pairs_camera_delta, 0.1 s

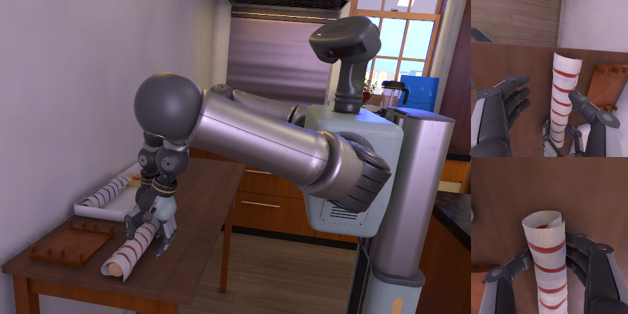R -268 227 1063, -8 96 27, 99 11 -11, 41, tips 0 -31 145, 23 28 147, 0 28 147, -23 28 147. L -229 214 865, -35 89 29, -93 -38 4, 63, tips 0 41 145, 23 -40 147, 0 -39 147, -23 -39 147. Base. Camera 545, 8 -96 -27

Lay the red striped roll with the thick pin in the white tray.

R: position x=+3 y=-1 z=-1 rotation rx=+0.1 ry=-0.9 rz=-0.3 grip=-15 thumb thumb_x=+0 thumb_y=+11 thumb_z=-3 index index_x=+0 index_y=-6 index_z=-1 middle middle_x=+0 middle_y=-5 middle_z=-1 ring ring_x=+0 ring_y=-6 ring_z=-1 | L: position x=+6 y=+2 z=+0 rotation rx=+0.2 ry=-0.1 rz=+0.4 grip=+1 thumb thumb_x=+0 thumb_y=+1 thumb_z=+0 index index_x=+0 index_y=+0 index_z=+0 middle middle_x=+0 middle_y=+0 middle_z=+0 ring ring_x=+0 ring_y=+0 ring_z=+0 | base forward=+0 left=+0 turn_left=+0.0
